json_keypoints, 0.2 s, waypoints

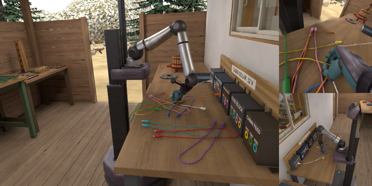R 331 -139 795, -33 -9 -94, -26 97 0, 0, tips 18 34 105, 20 49 107, 7 43 74, -10 40 66, -22 39 59. Base. Camera 321 -1429 1309, -16 93 -32, 99 15 -5
{"arm": {"points": [370.3, -128.6, 907.5, 333.3, -149.1, 794.7, 328.1, -129.8, 794.7], "thumb": [18.1, 34.2, 105.1], "index": [19.8, 49.4, 106.9], "middle": [6.6, 43.4, 73.9], "ring": [-9.5, 40.1, 65.8], "little": [-21.5, 38.9, 59.2]}, "base": [0.0, 0.0, 0.000]}

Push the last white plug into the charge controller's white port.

{"arm": {"points": [370.0, -129.3, 909.0, 332.8, -149.8, 796.3, 327.6, -130.5, 796.3], "thumb": [18.7, 43.3, 102.1], "index": [21.0, 41.3, 101.9], "middle": [6.6, 43.3, 71.4], "ring": [-9.5, 40.1, 62.9], "little": [-20.5, 39.9, 57.3]}, "base": [0.2, 0.0, 0.000]}
